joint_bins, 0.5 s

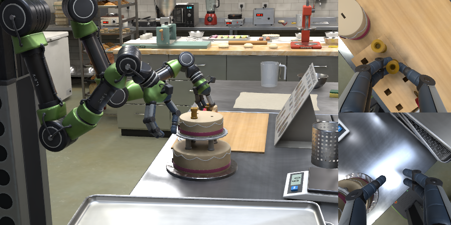R joints 6 8 133 23 -100 129, 519 -250 210, 26 -22 -94, -65 -76 0, 36, tips 0 -27 145, 12 26 147, -12 26 146. L joints 36 12 102 33 -88 101, 537 496 80, 19 27 -94, 74 -67 -5, 8, tips 0 13 145, 12 -13 147, -12 -12 146. Torso joints 646. Base. Camera 849 -1681 656, -21 94 -26, 98 21 -2

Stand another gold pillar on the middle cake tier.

128 128 128 128 128 128 74 128 128 128 128 128 128 128 128 128 125 137 148 128 104 146 0 128 128 128 128 128 128 128 128 128 128 128 128 128
